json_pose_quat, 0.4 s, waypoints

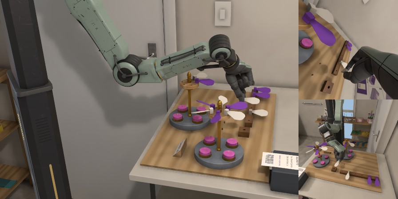R 599 -308 996, 18 -24 -95, 81 59 0, 0, tips 19 43 148, 22 69 150, 8 53 81, -13 49 72. Base. Camera -269 -1365 1622, 38 83 -42, 90 -44 -6
{"arm": {"position": [0.599, -0.308, 0.996], "rotation": [0.136, 0.448, 0.881, -0.069], "gripper": 0.000, "thumb": [0.019, 0.043, 0.148], "index": [0.022, 0.069, 0.150], "middle": [0.008, 0.053, 0.081], "ring": [-0.013, 0.049, 0.072]}, "base": [0.000, 0.000, 0.000]}

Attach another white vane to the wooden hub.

{"arm": {"position": [0.533, -0.302, 1.053], "rotation": [0.128, 0.563, 0.811, -0.090], "thumb": [0.020, 0.053, 0.145], "index": [0.022, 0.060, 0.147], "middle": [0.008, 0.054, 0.076], "ring": [-0.013, 0.051, 0.068]}}
